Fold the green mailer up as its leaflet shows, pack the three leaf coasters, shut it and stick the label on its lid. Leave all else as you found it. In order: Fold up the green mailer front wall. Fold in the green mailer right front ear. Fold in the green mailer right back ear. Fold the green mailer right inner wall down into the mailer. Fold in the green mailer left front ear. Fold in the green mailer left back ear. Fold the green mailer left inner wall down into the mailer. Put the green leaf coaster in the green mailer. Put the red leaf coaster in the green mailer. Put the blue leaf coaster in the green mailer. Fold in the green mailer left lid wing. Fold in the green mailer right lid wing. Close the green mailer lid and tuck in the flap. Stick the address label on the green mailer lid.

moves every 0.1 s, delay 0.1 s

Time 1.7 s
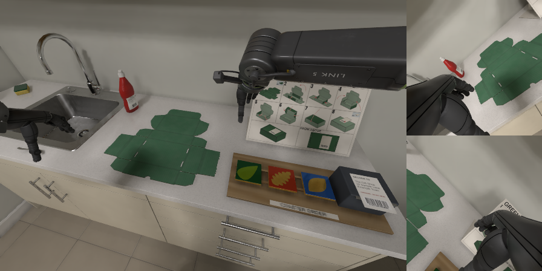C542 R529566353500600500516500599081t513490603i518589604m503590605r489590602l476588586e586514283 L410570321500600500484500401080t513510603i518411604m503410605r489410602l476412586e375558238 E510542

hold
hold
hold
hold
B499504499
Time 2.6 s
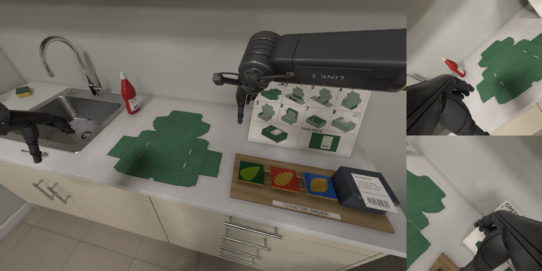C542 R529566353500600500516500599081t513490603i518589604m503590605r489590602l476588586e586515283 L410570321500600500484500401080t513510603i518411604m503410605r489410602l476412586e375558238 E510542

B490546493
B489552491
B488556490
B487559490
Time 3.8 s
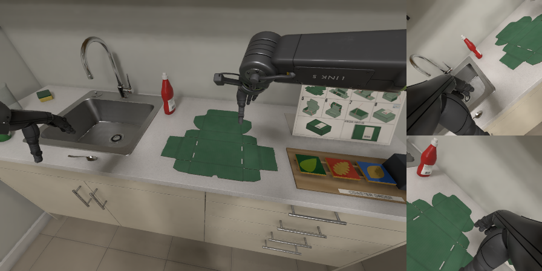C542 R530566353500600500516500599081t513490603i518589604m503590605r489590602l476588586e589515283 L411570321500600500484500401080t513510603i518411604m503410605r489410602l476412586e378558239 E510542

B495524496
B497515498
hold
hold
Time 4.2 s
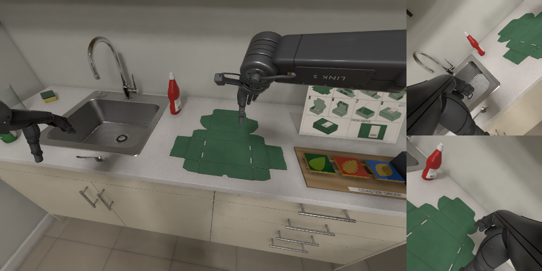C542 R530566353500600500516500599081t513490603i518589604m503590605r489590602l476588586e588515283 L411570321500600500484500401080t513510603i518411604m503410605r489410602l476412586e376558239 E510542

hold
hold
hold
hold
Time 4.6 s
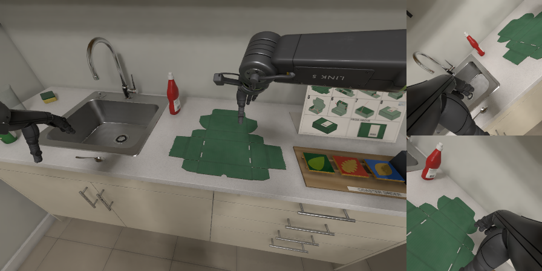C542 R529566353500600500516500599081t513490603i518589604m503590605r489590602l476588586e586515283 L410570321500600500484500401080t513510603i518411604m503410605r489410602l476412586e374558238 E510542

E492505
E475514
E460523
E461523
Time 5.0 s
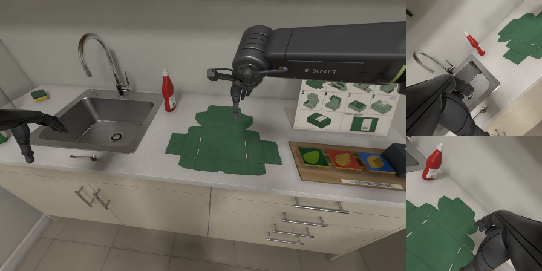C543 R523566354500600500511500599081t513490603i518589604m503590605r489590602l476588586e583514288 L405569317500600500489500401080t513510603i518411604m503410605r489410602l476412586e374558232 E507544

hold
hold
hold
hold
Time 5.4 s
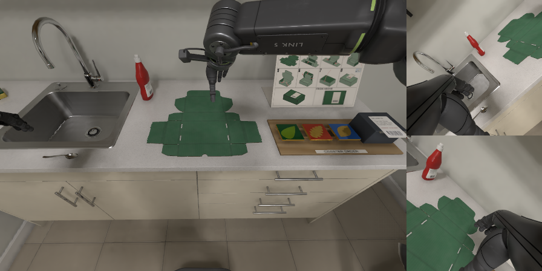C547 R508564357500600500500500600081t513490603i518589604m503590605r489590602l476588586e576512298 L396568306500600500500500400080t513510603i518411604m503410605r489410602l476412586e375556219 E500548

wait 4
L501500499
L501502500500499498500
L500505501500499497500e500507501
L500507502500498495500e501510503
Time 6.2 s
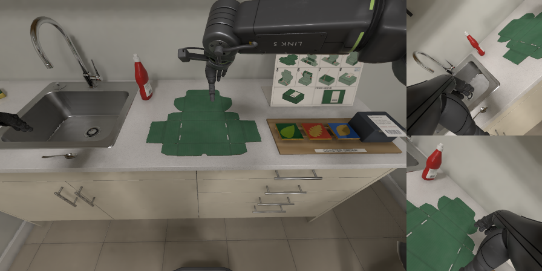C547 R508564357500600500500500600081t513490603i518589604m503590605r489590602l476588586e575512298 L395569307502600500501500400080t513510603i518411604m503410605r489410602l476412586e375556218 E500548

L500510503500497494500e501513503
L501513505500497492500e502514505
L502517506499497491500e502517505
L504519509499497490500e502520507
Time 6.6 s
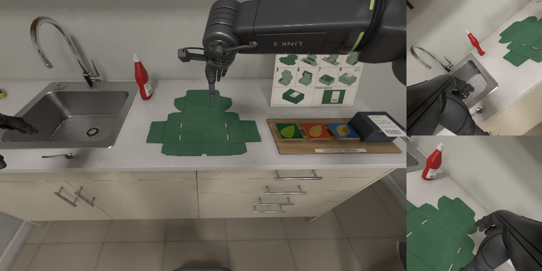C547 R508564357500600500500500600081t513490603i518589604m503590605r489590602l476588586e575512298 L395572308509600500504499400080t513510603i518411604m503410605r489410602l476412586e375560219 E500548

L508521511499498489500e503522510
L512523514499498488500e504524514
L516524518499499487500e505526517
L522525521499501486500e506526522
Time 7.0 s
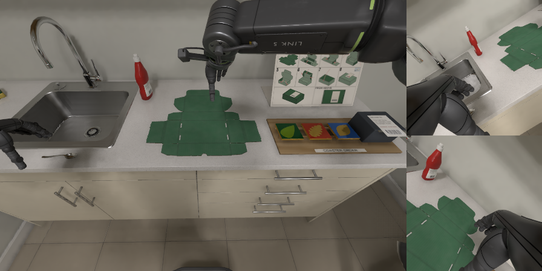C547 R508564357500600500500500600081t513490603i518589604m503590605r489590602l476588586e576512298 L398580312522597498506497400080t513510603i518411604m503410605r489410602l476412586e376567222 E500548

L528525524499502486500e507526526
L535524527499503487500e508525531
L542522530498505488500e509522537
L548519531498507489500e511519541
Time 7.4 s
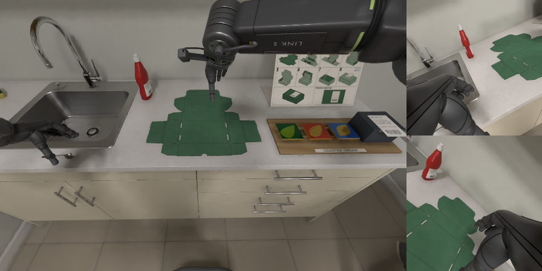C547 R508564357500600500500500600081t513490603i518589604m503590605r489590602l476588586e576512298 L408588321537593495503494400080t513510603i518411604m503410605r489410602l476412586e378576231 E500548

L553516532498508491500e512515545
L557512532498509493500e513510548
L559509530499510496500e513504549
L559506528499511499500e514497550
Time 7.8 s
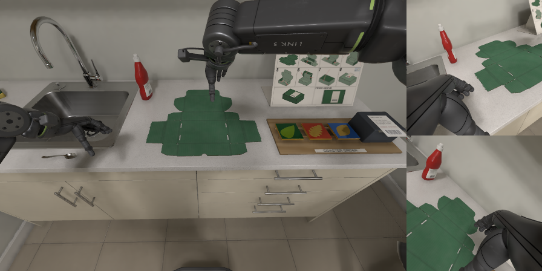C547 R508564357500600500500500600081t513490603i518589604m503590605r489590602l476588586e576512297 L426594332546588488492490401080t513510603i518411604m503410605r489410602l476412586e381581245 E500548

L557504525499511502500e514490550
L554502523499511505500e514484549
L549500520500510507500e513478546
L542499518501509510500e513473543
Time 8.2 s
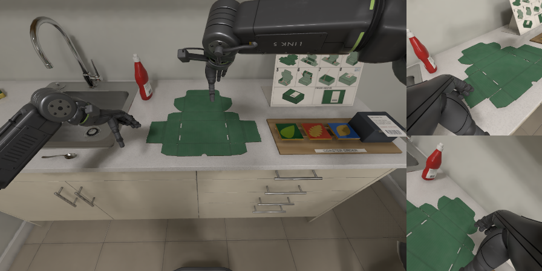C547 R508564357500600500500500600081t513490603i518589604m503590605r489590602l476588586e575512297 L445596341541589480479487403080t513510603i518411604m503410605r489410602l476412586e386579262 E500548

L535499516501508512500e512469538
L526499515502506513500e512466534
L518498514502505514500e511465529
L510497513503503514500e510464524
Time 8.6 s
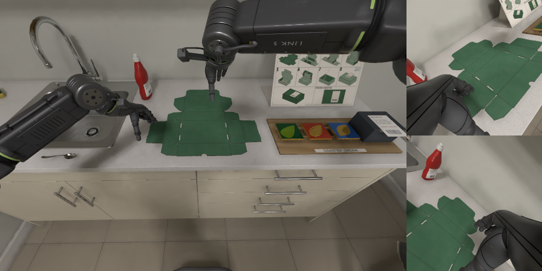C547 R508564356500600500500500600081t513490603i518589604m503590605r489590602l476588586e575512297 L455596347526594477472484405080t513510603i518411604m503410605r489410602l476412586e390568276 E500548

L504496513503502515500e509464520
L498496512503501514500e509468516
L494495511503500513500e508469513
L492495510503499512500e506472509
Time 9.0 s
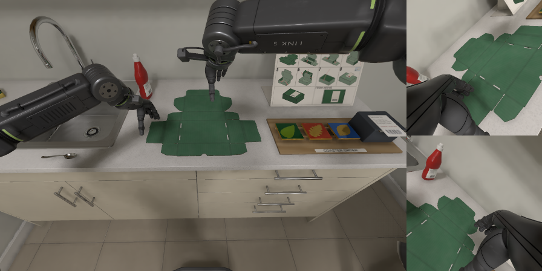C547 R508564356500600500500500600081t513490603i518589604m503590605r489590602l476588586e575512297 L455596352508598479473482405080t513510603i518411604m503410605r489410602l476412586e393554284 E500548

L491495508503499510500e505477508
L491495507503499508500e505483505
L493495505502499506500e504487504
Re499499501 L496496502502499504500e503491503
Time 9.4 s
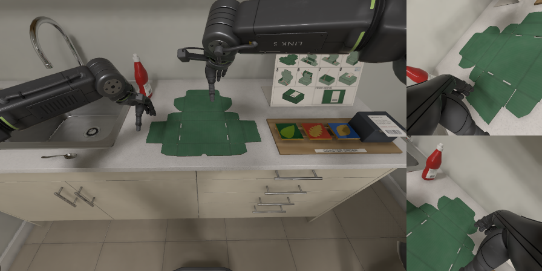C547 R508564356500600500500500600081t513490603i518589604m503590605r489590602l476588586e575512297 L452595355499598482476482405080t513510603i518411604m503410605r489410602l476412586e394548285 E500548

hold
L500499499
hold
hold
hold
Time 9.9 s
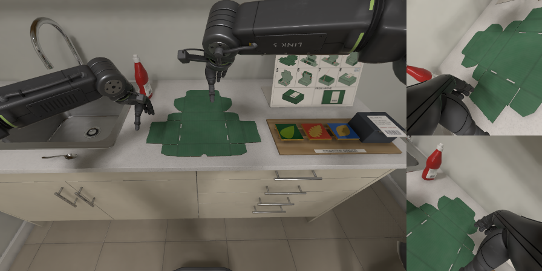C547 R508565356500600500500500600081t513490603i518589604m503590605r489590602l476588586e575512297 L451595355496599483477483404080t513510603i518411604m503410605r489410602l476412586e395546286 E500548

hold
L502499498
hold
L502498498
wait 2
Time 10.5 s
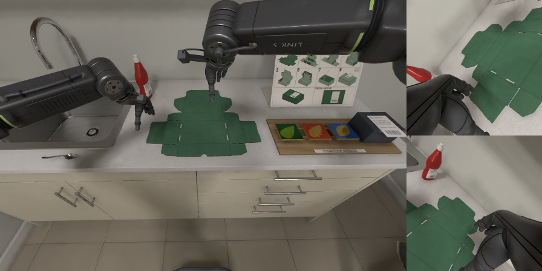C547 R508565356500600500500500600081t513490603i518589604m503590605r489590602l476588586e575512297 L452594355496599483477483404080t513510603i518411604m503410605r489410602l476412586e395546286 E500548

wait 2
Li499500500m500504500r500501500
Li498500500m500524497r500515501l500505502
Li496500500m501545480r500540492l502528506
Li496500500m501545466r502553468l506550491
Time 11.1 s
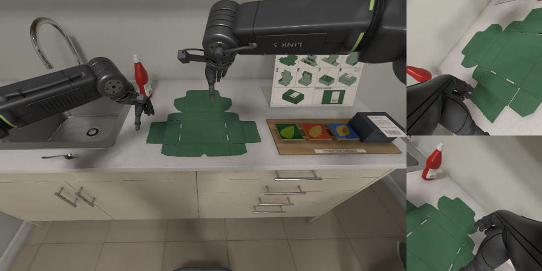C547 R508565356500600500500500600081t513490603i518589604m503590605r489590602l476588586e575512297 L452594355496599483477483404079t513510603i516411604m503426604r489420603l477416588e395546286 E500548

Lm501527463r502538454l506548467
Ll502525462
Ll501505475
Lm500500496l501499490
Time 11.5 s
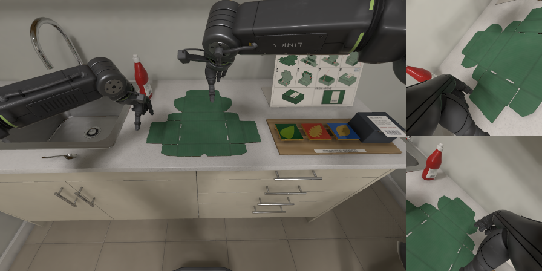C547 R508565356500600500500500600081t513490603i518589604m503590605r489590602l476588586e575512297 L452594355496599483477483404060t513511603i513412604m505463565r491466558l482468556e395546286 E500548

Lm500500498r500500498
R500500498499501502500
R498501495497503506500
R493502492493506514500e505506500
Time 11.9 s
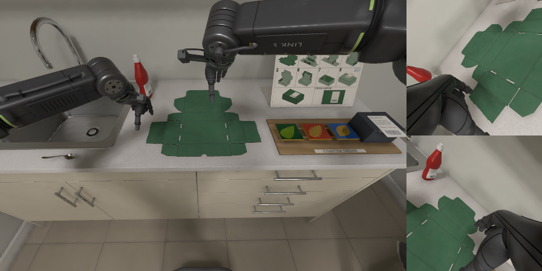C547 R507565356498600499501501600081t513490603i518589604m503590605r489590602l476588586e576512297 L452594355496599483477483404060t513511603i513412604m505463562r491467555l482468551e395546286 E500548

R488502487489510522500e508507500
R482500483483516531500e512508499
R478496479477522539500e516508498
R474489477471528547500e520510497
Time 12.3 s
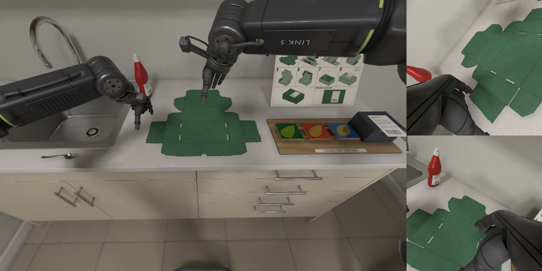C547 R502565352472595487511517598081t513490603i518589604m503590605r489590602l476588586e578513297 L452594355496599483477483404060t513511603i513412604m505463562r491467555l482468551e395546286 E500548

R473478478464534554500e523511496
R474465482456540559500e525513495
R481452490447545563500e528515493
R491441500438549566500e530518492
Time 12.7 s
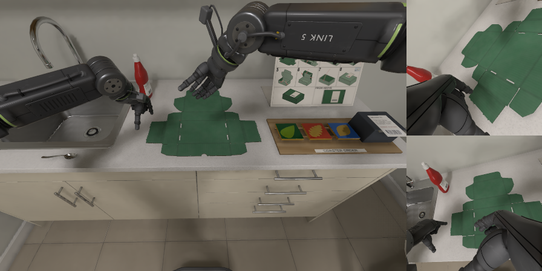C547 R490556345416550479521566572081t513490603i518589604m503590605r489590602l476588586e585516295 L452594355496599483477483404060t513511603i513412604m505463562r491467555l482468551e395546286 E500548

R505434512430551569500e532519490
R522433525421552571500e533519487
R541438536414550573500
R559449543408547575500
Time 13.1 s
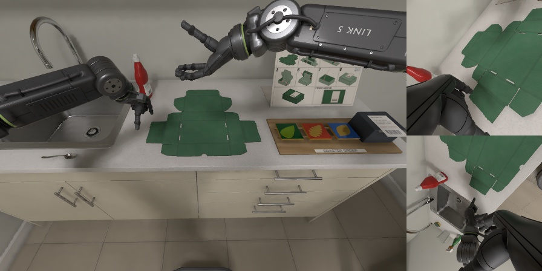C547 R492532351409473531470595496081t513490603i518589604m503590605r489590602l476588586e595521292 L452594355496599483477483404060t513511603i513412604m505463562r491467555l482468551e395546286 E500548

R573466545405543578500
R582484543405539580500
R587503537407536582500
R586518528411535582500
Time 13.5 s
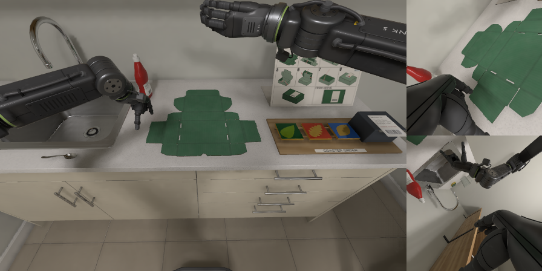C547 R521522370473501596405486473081t513490603i518589604m503590605r489590602l476588586e609529283 L452594355496599483477483404060t513511603i513412604m505463562r491467555l482468551e395546286 E500548

R582532518418535578500
R574541508426536568500
R565548498434536555500e516511482
R554554488440534540500e512507485
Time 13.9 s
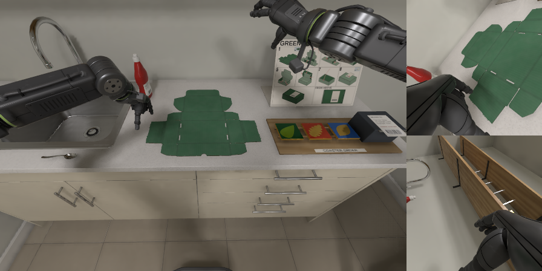C547 R547536375480567572453429553081t513490603i518589604m503590605r489590602l476588586e616534276 L451594355496599483477483404060t513511603i513412604m505463562r491467555l482468551e394546286 E500548

R542561478443529526500e507508492
R527572471446522512500e501506500
R512586469449513498500
R500598471454503486500
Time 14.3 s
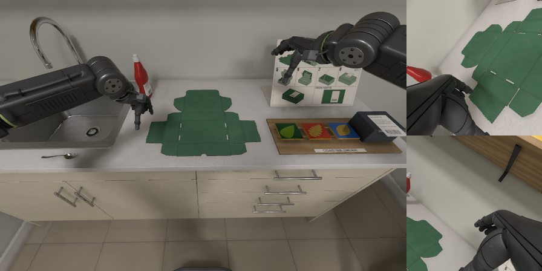C547 R558557367476592531486465593081t513490603i518589604m503590605r489590602l476588586e619536273 L451594355496599483477483404060t513511603i513412604m505463562r491467555l482468551e394546286 E500548

R493597475462494479500 L499500499
R491582480472490479500
R492558484482490483500
R495533489490494490500
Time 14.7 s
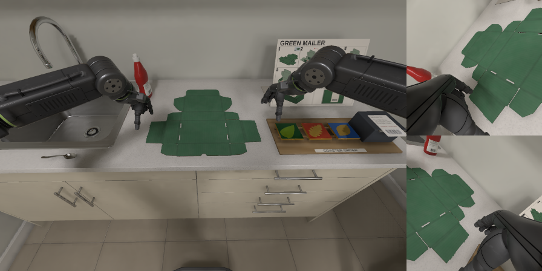C547 R557588358497599489479510597081t513490603i518589604m503590605r489590602l476588586e613539281 L451594355496599483477483404060t513511603i513412604m505463562r491467555l482468551e395546285 E500548

R498514494496497495500
R500504497
hold
hold
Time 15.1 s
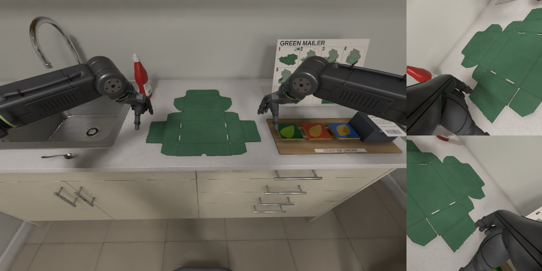C547 R557594356504599483476517595081t513490603i518589604m503590605r489590602l476588586e611541284 L451594355496599483477483404060t513511603i513412604m505463562r491467555l482468551e394546286 E500548

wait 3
R500498498
R500498497
hold
hold
